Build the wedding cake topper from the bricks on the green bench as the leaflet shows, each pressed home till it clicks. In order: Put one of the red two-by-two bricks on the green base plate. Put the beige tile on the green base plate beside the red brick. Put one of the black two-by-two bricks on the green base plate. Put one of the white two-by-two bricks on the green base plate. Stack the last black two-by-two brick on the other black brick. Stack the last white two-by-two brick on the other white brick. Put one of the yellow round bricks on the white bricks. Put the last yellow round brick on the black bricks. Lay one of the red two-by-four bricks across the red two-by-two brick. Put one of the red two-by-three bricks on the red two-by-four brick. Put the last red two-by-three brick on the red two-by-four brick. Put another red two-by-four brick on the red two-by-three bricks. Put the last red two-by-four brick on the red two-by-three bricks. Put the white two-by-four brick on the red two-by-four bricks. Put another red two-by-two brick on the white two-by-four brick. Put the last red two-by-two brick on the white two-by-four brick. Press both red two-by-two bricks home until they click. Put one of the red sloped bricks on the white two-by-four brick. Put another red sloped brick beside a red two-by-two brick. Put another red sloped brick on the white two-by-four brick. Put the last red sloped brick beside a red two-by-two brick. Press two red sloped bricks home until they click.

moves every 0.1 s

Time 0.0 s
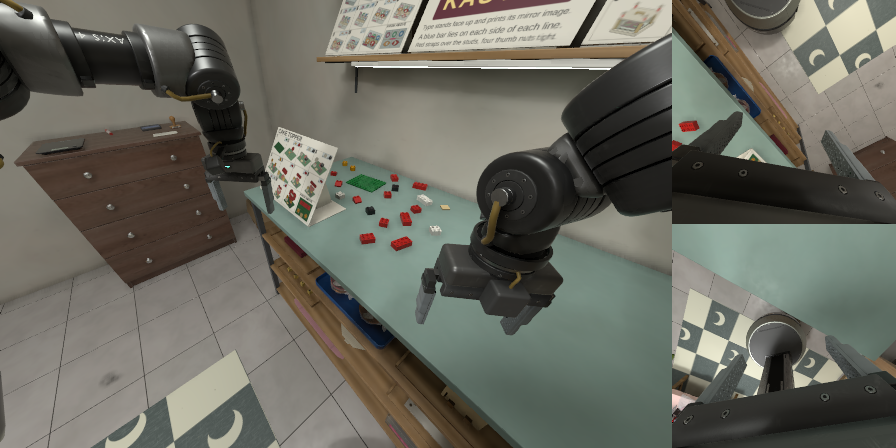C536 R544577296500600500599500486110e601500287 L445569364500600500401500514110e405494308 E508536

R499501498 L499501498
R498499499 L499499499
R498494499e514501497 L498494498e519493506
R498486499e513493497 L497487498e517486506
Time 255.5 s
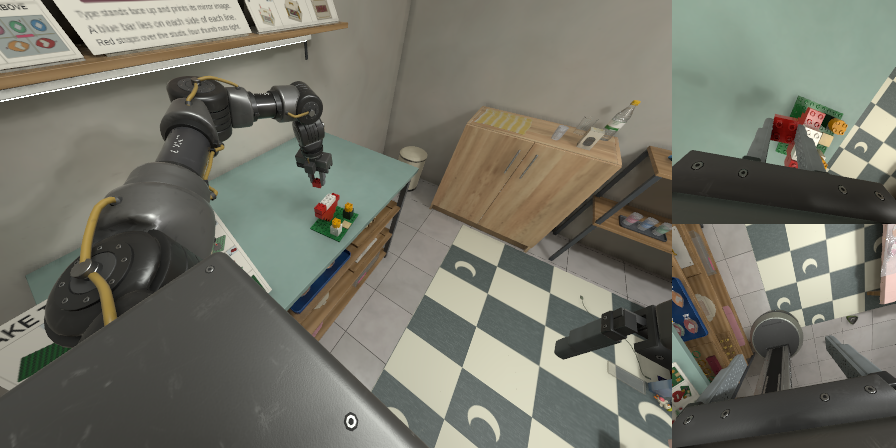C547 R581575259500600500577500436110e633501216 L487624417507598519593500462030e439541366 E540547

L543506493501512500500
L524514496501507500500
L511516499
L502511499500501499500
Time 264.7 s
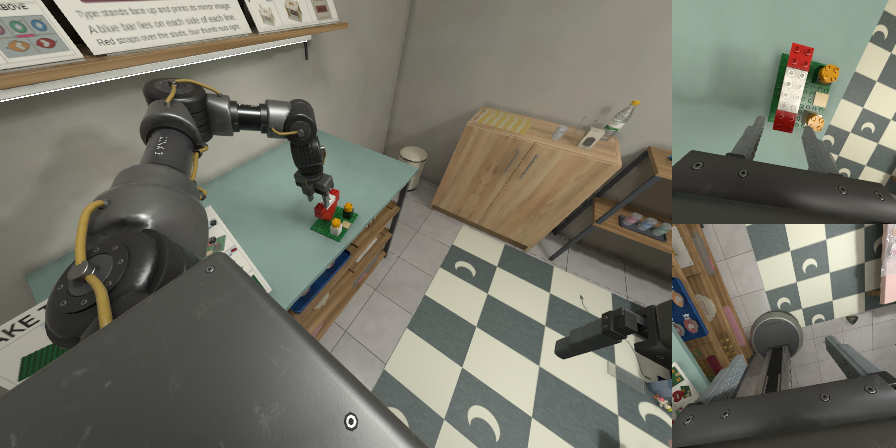C547 R581574259500600500577500436110e633501216 L486627394510598518587500452052e428541363 E540547

L503514500
L503517500
L503515500500500499500
L502511500
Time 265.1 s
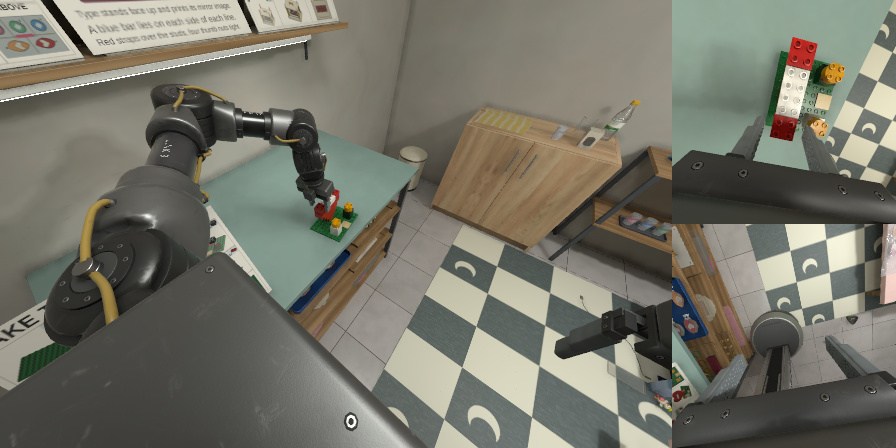C547 R581575259500600500577500436110e633501216 L487634394510598518587500452052e429544363 E540547

L501508499
hold
hold
hold
L501500499500500500460
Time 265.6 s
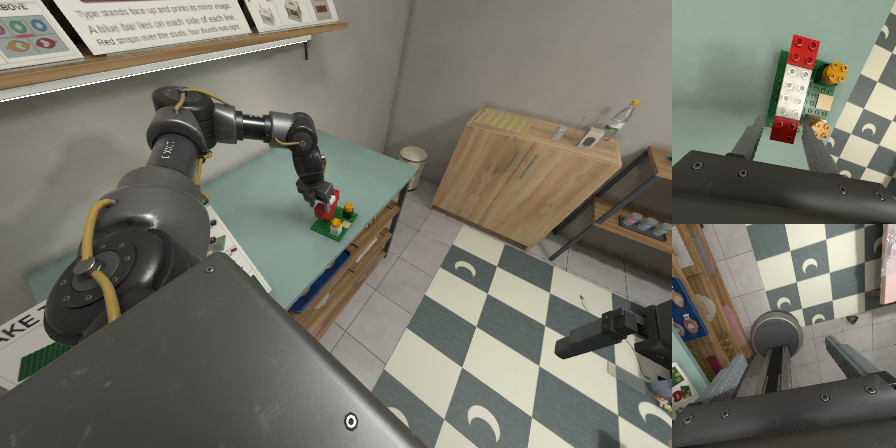C547 R581575259500600500577500436110e633501216 L487635395511598518587500451052e428545363 E540547

L501500499500500500460
L501500499500500500460
L502501498500500501460
L502501498500500501469
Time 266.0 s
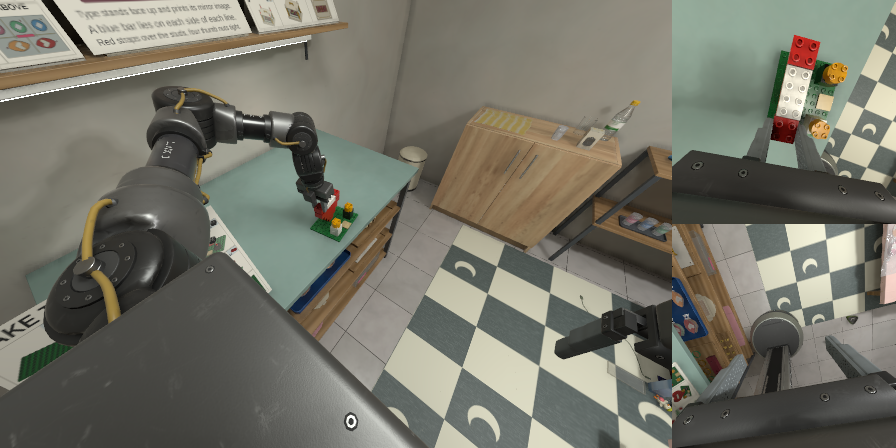C547 R581574259500600500577500436110e633501216 L487635395510598519587500451030e429545363 E540547

hold
hold
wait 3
L501497499
L501492499
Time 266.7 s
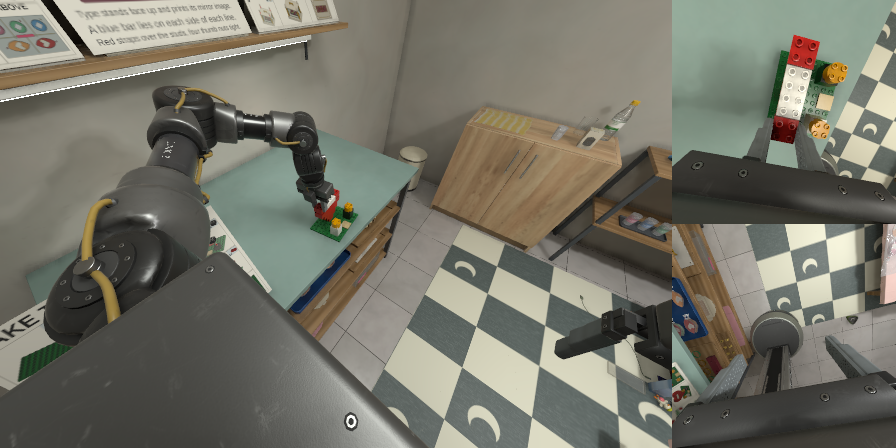C547 R581575259500600500577500436110e633501216 L487634395510598519587500451030e429545363 E540547

L501485498e489494496
L502482497
L501487497
L502494498
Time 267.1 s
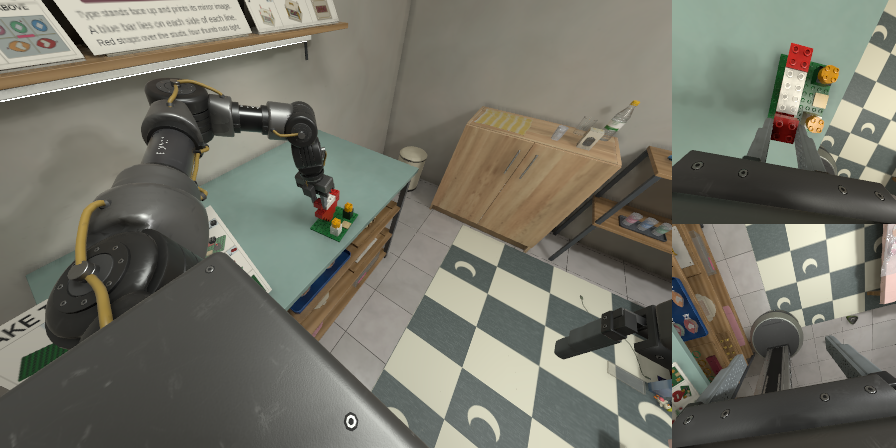C547 R581575259500600500577500436110e633501216 L487628394510598519587500451030e428542363 E540547

hold
hold
L501501499
hold
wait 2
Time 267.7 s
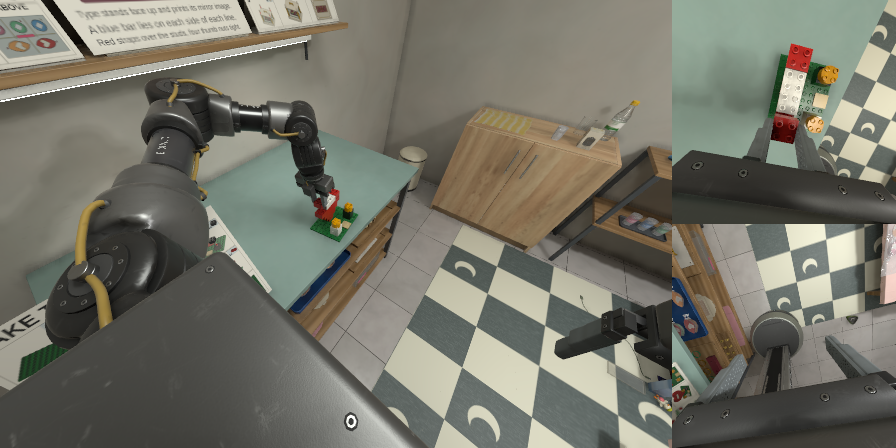C547 R581575259500600500577500436110e633501216 L487628394510598519587500451030e428541363 E540547

hold
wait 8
L501503498
L501505497
L501510497
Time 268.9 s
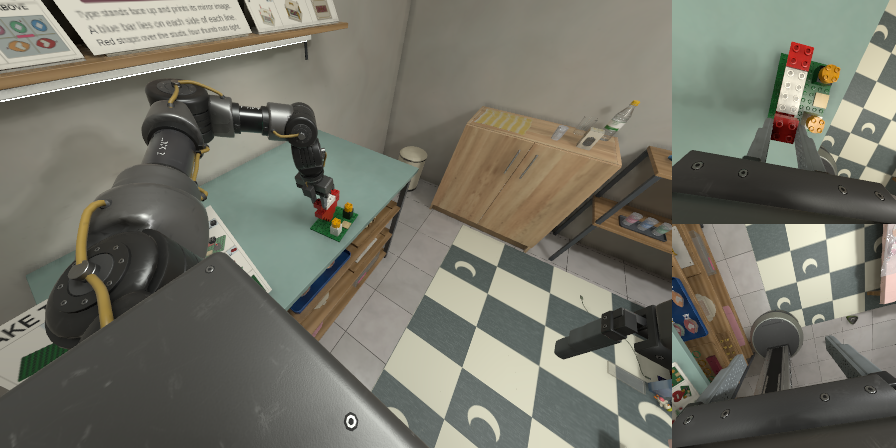C547 R581575259500600500577500436110e633501216 L487629394510598519587500451030e428542363 E540547

L502512498
L502512499
L502510500
L502507500
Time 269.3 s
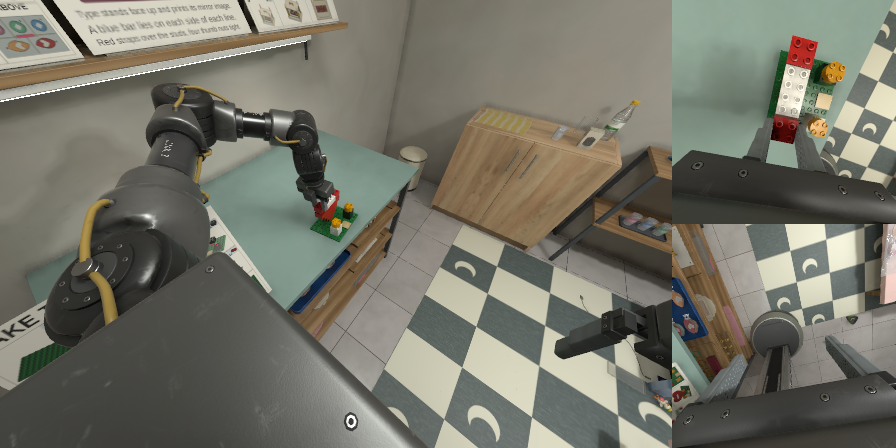C547 R581575259500600500577500436110e633501216 L487634394510598518587500451030e429544363 E540547

hold
L501503498
L501504498
L501505499
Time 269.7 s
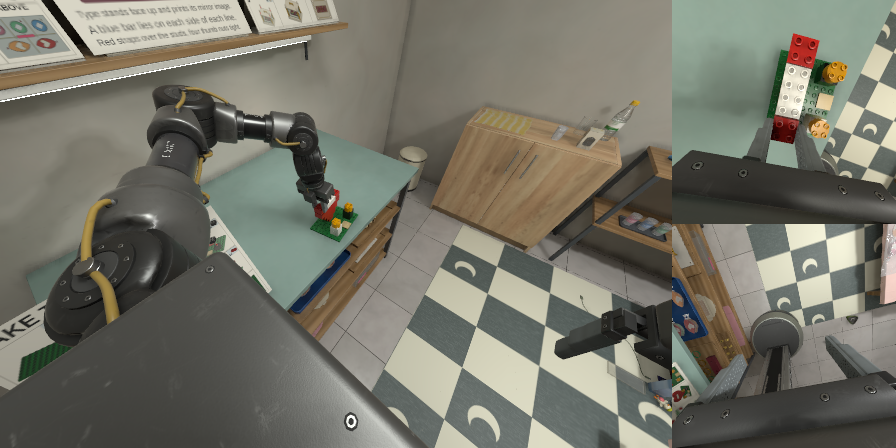C547 R581575259500600500577500436110e633501216 L487635394510598519587500451030e429545364 E540547

L501505500
hold
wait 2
L501503499
L501502499500500500500
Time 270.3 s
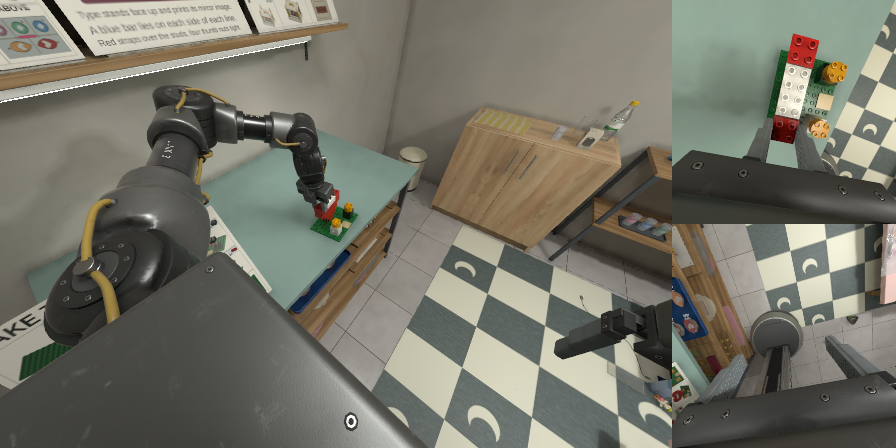C547 R581575259500600500577500436110e633501217 L487635395510598519587500451030e429545364 E540547

hold
L501501498
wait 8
L502499499
L502497499
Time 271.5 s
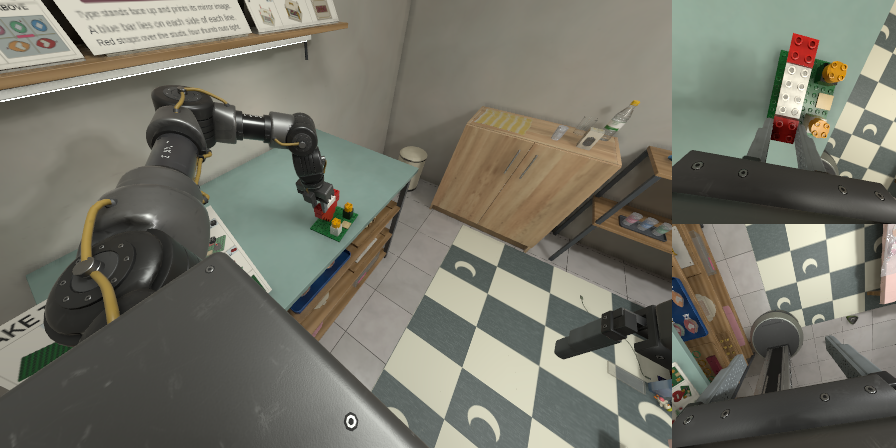C547 R581575259500600500577500436110e633501216 L487635394510598519587500451030e429545363 E540547

hold
L502499499499500500500
hold
L502502499
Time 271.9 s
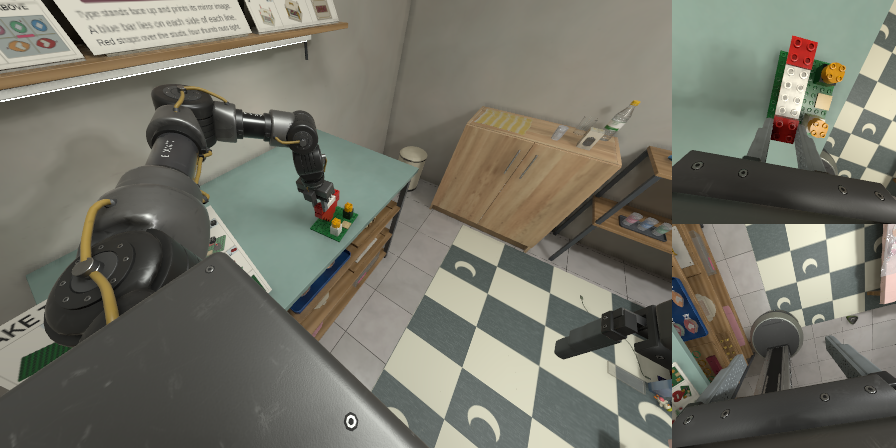C547 R581575259500600500577500436110e633501216 L487634394510598518587500451030e429544363 E540547

L501504499
L501505499
L501504499
L501504499
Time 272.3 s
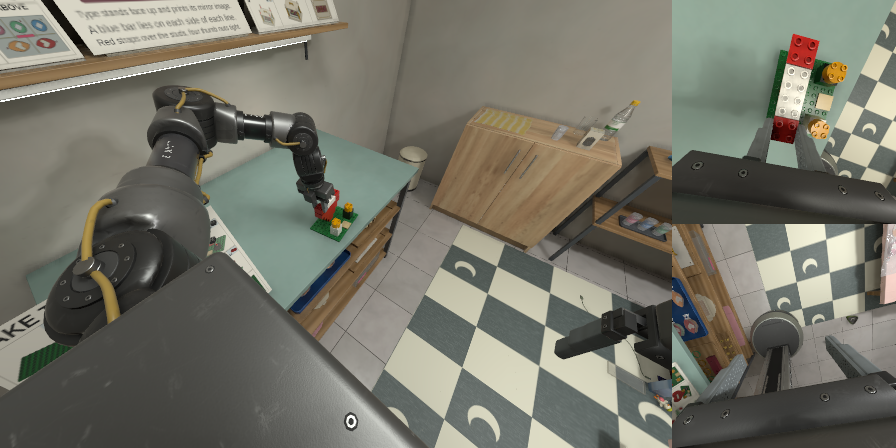C547 R581575259500600500577500436110e633501216 L487635395510598518587500451030e429545364 E540547

hold
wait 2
L501502499
L502501499500500500510
hold
